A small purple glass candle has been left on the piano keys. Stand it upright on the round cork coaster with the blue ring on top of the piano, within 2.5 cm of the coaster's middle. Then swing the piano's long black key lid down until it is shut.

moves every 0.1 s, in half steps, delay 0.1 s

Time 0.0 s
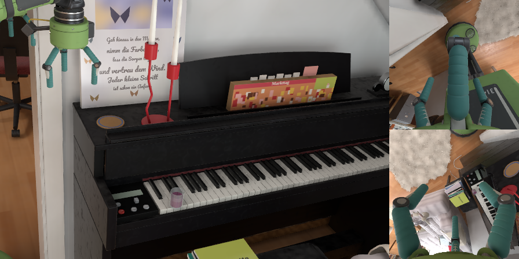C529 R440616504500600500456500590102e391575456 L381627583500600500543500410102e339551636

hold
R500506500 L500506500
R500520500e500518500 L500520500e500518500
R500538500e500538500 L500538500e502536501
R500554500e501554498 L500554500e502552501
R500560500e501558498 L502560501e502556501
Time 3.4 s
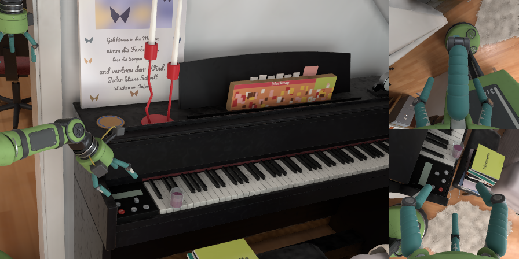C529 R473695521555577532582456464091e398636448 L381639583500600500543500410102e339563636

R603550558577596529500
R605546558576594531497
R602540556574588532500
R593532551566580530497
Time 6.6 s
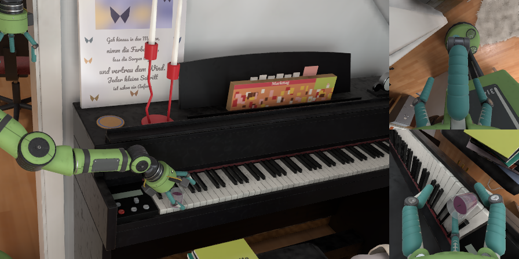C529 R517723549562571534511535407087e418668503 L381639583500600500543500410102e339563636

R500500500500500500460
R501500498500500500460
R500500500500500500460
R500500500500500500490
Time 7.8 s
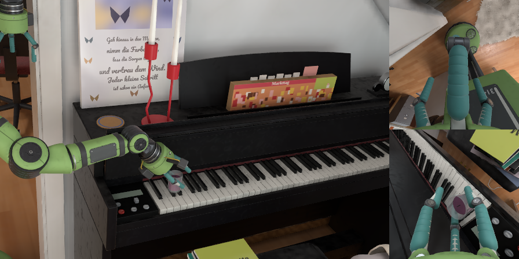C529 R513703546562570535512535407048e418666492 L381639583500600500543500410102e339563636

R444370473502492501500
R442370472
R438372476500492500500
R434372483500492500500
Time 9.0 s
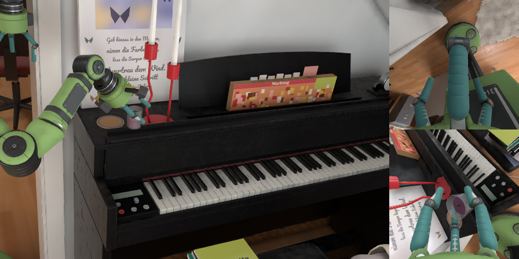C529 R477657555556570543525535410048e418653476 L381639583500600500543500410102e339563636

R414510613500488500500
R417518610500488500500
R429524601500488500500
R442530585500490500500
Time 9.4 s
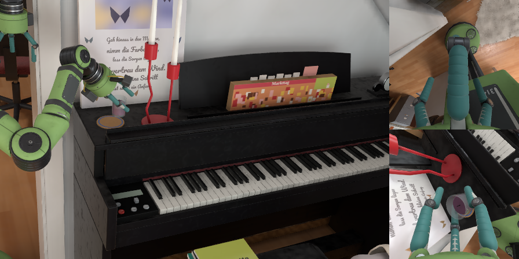C529 R463659573553570547531535412048e421656487 L381639583500600500543500410102e339563636

R459530564500492500500
R471526546
R482518529
hold
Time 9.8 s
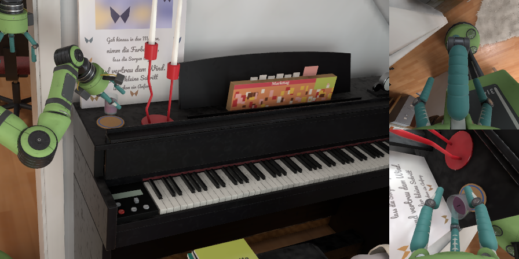C529 R457663584552570549534535413048e422660496 L381639583500600500543500410102e339563636

hold
hold
hold
R501514507
R501528514500498500500
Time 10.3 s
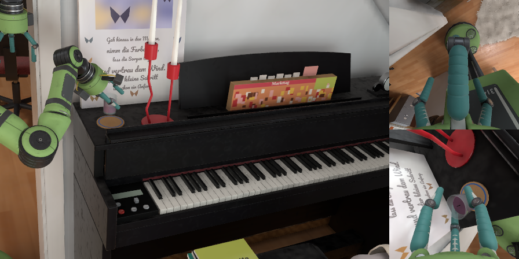C529 R456664585551570549535535413048e422660497 L381639583500600500543500410102e339563636

R501542519
R502544517
R501540512
R502534505
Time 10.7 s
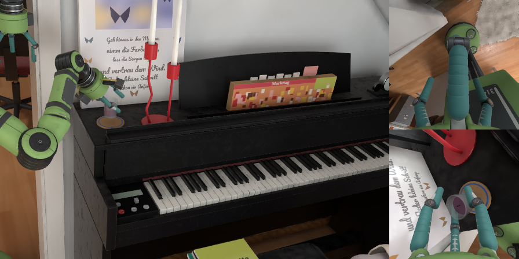C529 R456669587551571549535535413048e421663498 L381639583500600500543500410102e339563636

R499526502
R500518500
hold
R500506500499500502526
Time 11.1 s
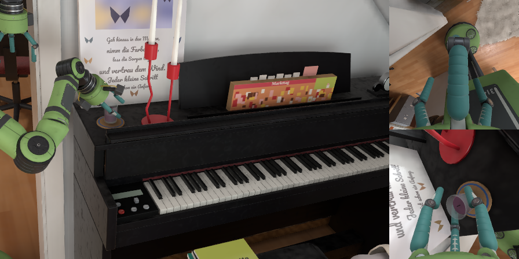C529 R456674588551570550535535413048e419665498 L381639583500600500543500410102e339563636

R500502500
hold
hold
hold
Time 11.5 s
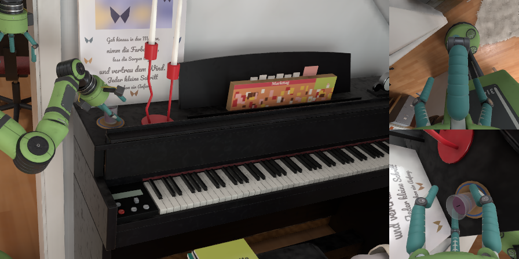C529 R456675588550571549535535413075e419665498 L381639583500600500543500410102e339563636

hold
R489486490
R477470479500500500497
R464444461
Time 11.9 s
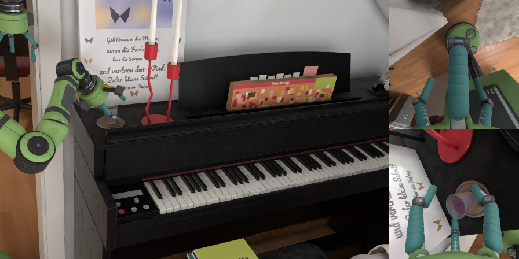C529 R456674588550571549535535413074e419665498 L381639583500600500543500410102e339563636

R460430447497504501473
R482436436488512501500
R513456432478522502460e524452497
R547484437471528507472e529442501
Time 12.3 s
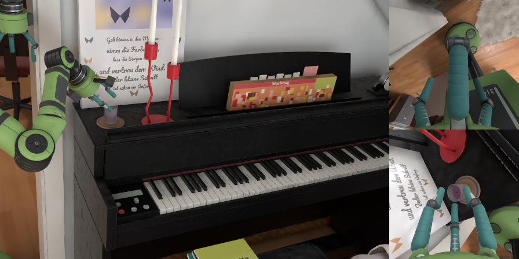C529 R451664579552572546532533411040e421661494 L380639583500600500543500410102e339563636

R567510445469532511467e529436504
R569538455471532512500e520454504
R558562463476528512500
R539574473481522510500
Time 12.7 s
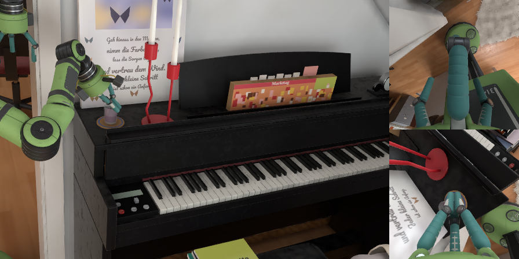C529 R460666571554581525515519403002e425653495 L381639583500600500543500410102e339563636

R520574483487516507500
R509560491491510504500
R502544496
hold
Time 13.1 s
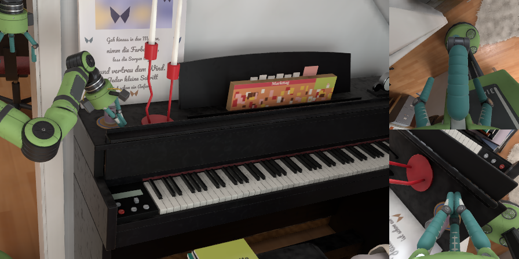C529 R464677568552584514506513401002e425654496 L381639583500600500543500410102e339563636

hold
R501504498
hold
hold
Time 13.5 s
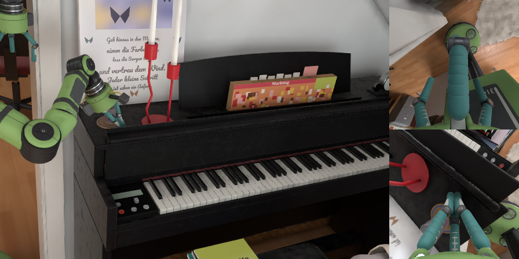C529 R464679568552585513506512401002e424655496 L381639583500600500543500410102e339563636

hold
R507498488
R514498473
R522498453
R530502439501500503500
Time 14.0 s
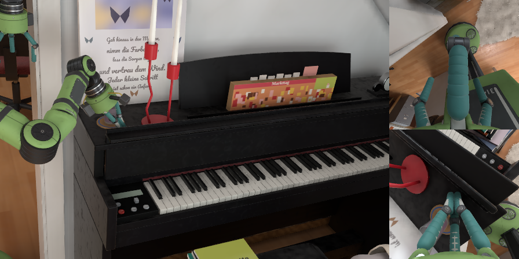C529 R465679566552585513505512401002e424655494 L381639583500600500543500410102e339563636

R537508420
R544518408
R547528403
R546538404
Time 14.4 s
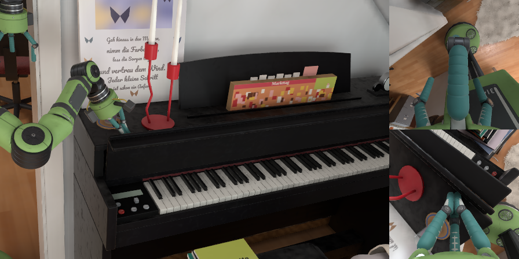C529 R469680557551585515506513401002e422654485 L380639583500600500543500410102e339563636

R545548411
R542556416
R538564423
R534572427
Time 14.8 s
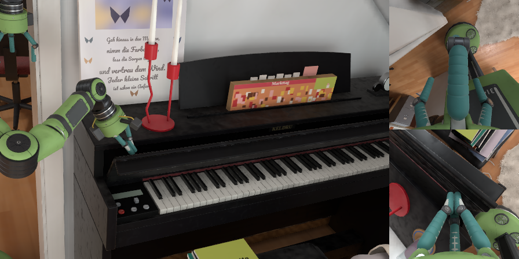C529 R476687544551585514506513401002e417653475 L380639583500600500543500410102e339563636

R529580436
R524586445
R521586457
R515582467
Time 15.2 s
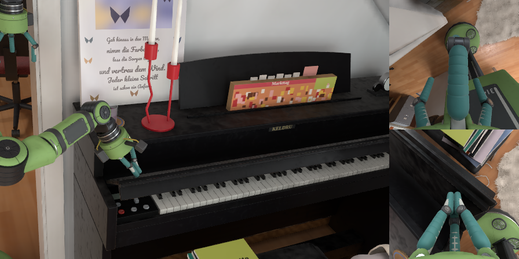C529 R481698534551585514505513401002e412654469 L381639583500600500543500410102e339563636

R509574478
R505566487
R502556492
R500546496
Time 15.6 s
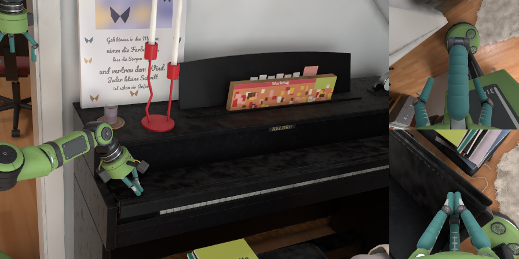C529 R483711529551585513505512401002e410657468 L381639583500600500543500410102e339563636

R501534498
R500522500
R500512500
hold
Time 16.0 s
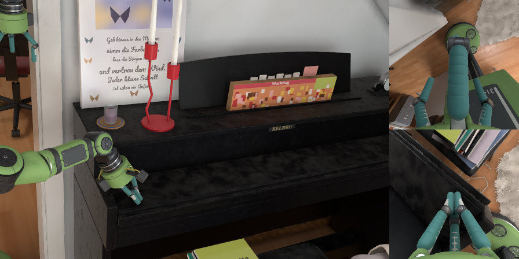C529 R483717529551585513505512401002e409659468 L381639583500600500543500410102e339563636

hold
hold
R498480499
R493458496500500500540
R481424488
